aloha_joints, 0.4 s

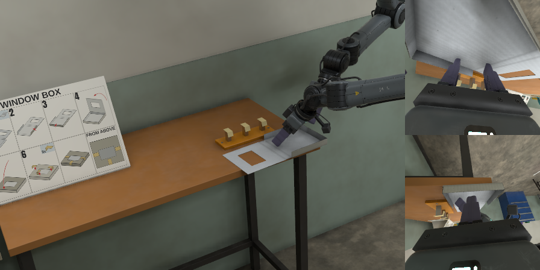R joints -36 16 -9 123 -4 -44 10, 343 -205 855, 63 14 -76, -22 98 0, 0. L joints 27 -6 -60 61 -24 -38 25, 454 -222 819, 29 -54 -79, 88 47 0, 55. Torso joints 523. Base. Camera 1454 1162 1709, -41 -79 -45, -86 50 -9
[0.477, -0.111, -1.040, 1.067, -0.412, -0.666, 0.434, 0.58, -0.636, 0.276, -0.157, 2.142, -0.070, -0.765, 0.180, 0.00, 0.523, 0.000, 0.000, 0.000]

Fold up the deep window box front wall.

[0.482, -0.134, -1.046, 1.029, -0.373, -0.660, 0.435, 0.58, -0.636, 0.276, -0.156, 2.143, -0.071, -0.765, 0.181, 0.00, 0.522, 0.000, 0.000, 0.000]
